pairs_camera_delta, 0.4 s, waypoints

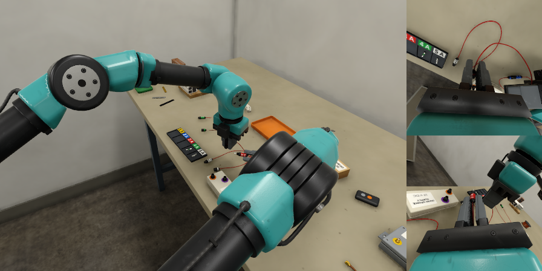R 131 60 767, -94 -17 28, 21 -97 12, 9. L 84 20 838, 3 73 69, 79 41 -47, 11. Camera 600, -4 -81 -59

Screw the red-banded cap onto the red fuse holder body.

R: position x=+0 y=+0 z=+0 grip=-9 | L: position x=-15 y=-7 z=-27 rotation rx=-0.2 ry=-24.7 rz=-22.9 grip=-11
